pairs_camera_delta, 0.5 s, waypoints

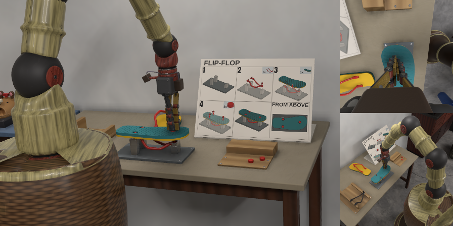R 9 43 1922, 8 95 30, -38 31 -87, 0. Camera 723, -8 -95 -30

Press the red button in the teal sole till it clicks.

position x=+33 y=-14 z=-21 rotation rx=-0.5 ry=-0.1 rz=+0.3 grip=+28
